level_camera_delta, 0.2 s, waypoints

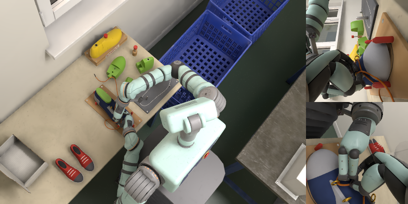R 10 1573 517, -14 98 14, -37 8 -92, 0, tips 14 33 91, 16 43 92, 6 37 55. L 22 1578 512, -64 64 43, -31 29 -90, 3, tips 15 -29 90, 15 -51 92, 5 -36 62. Base. Camera 2436, 12 93 36, 99 -12 0

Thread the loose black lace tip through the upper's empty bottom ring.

R500500500t503515490i504485489m500500498 L500500500500500500501t500500500i500500500m500500500 B500500500
